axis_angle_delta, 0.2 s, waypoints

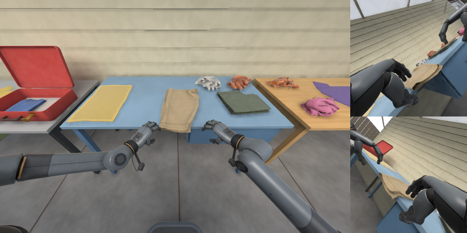R 509 -172 880, 48 32 -82, 67 47 58, 50, tips 17 13 124, 27 80 125, 6 80 125, -16 81 121. L 520 105 866, 60 -34 -72, -63 36 -69, 50, tips 17 -14 124, 27 -80 125, 6 -80 124, -16 -80 121. Base. Head 0 43. Camera 133 -1 1357, 73 0 -68, 0 -100 0

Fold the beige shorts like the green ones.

right position: 1.2 4.0 -1.5; rotation: 0.42 -0.75 -0.50 8.0; gripper: 5.0; thumb: 0.0 0.0 0.0; index: 0.0 0.0 0.0; middle: 0.0 0.1 0.0; ring: 0.0 0.0 0.0
left position: 1.1 -0.9 -1.1; rotation: -0.44 -0.71 0.54 4.6; gripper: 5.0; thumb: 0.0 0.0 0.0; index: 0.0 0.0 0.0; ring: 0.0 0.0 0.0
base: 0.0 0.0 0.0
